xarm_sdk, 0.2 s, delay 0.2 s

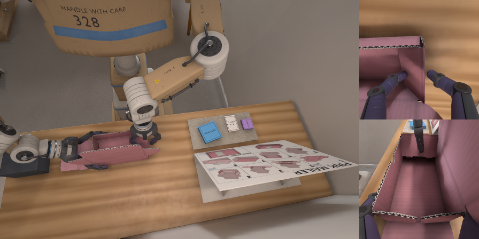R 421 -112 39, 0 81 -59, 100 0 0, 117, tips 0 -67 145, 0 67 146. L 421 52 54, 17 -5 -98, -2 100 -6, 35, tips 0 22 146, 0 -29 148. Base. Camera 618 104 754, -37 13 -92, 16 98 7
right.set_servo_cartesian([420.6, -112.4, 38.7, 180.0, -53.8, 90.1])
right.set_gripper_position(790)
right.move_thumb(0.0, -66.7, 145.5)
right.move_index(0.0, 67.2, 145.9)
left.set_servo_cartesian([421.3, 52.2, 53.6, -176.7, 9.8, -178.5])
left.set_gripper_position(234)
left.move_thumb(0.0, 22.3, 145.9)
left.move_index(0.0, -29.1, 147.9)
base.move(0.0, 0.0, 0.0)

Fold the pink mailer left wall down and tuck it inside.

right.set_servo_cartesian([420.7, -112.5, 39.0, 179.7, -53.6, 90.3])
right.set_gripper_position(656)
right.move_thumb(0.0, -56.9, 147.5)
right.move_index(0.0, 53.1, 149.1)
left.set_servo_cartesian([421.8, 56.7, 42.2, -180.4, 10.1, -178.8])
left.set_gripper_position(114)
left.move_thumb(0.0, 22.1, 146.1)
left.move_index(0.0, -19.6, 146.4)
base.move(0.2, 0.1, 0.0)
